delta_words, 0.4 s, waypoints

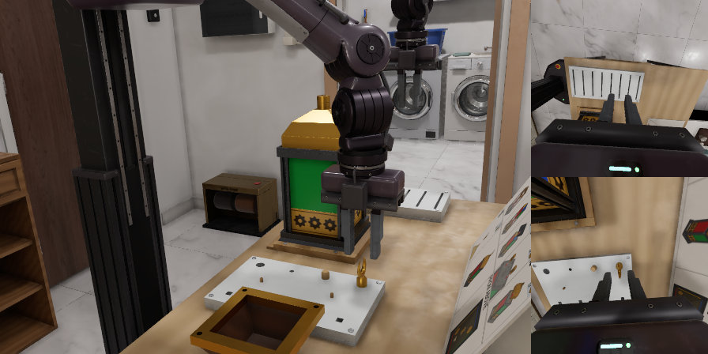R 126 319 650, 0 100 0, 88 0 -48, 29. L 309 169 1054, 0 100 0, 88 0 -47, 18. Base. Camera 376, -2 29 96, 100 6 0

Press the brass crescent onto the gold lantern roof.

R right 1 down 36 tipaway 0 L right 0 tipaway 0 B500500500
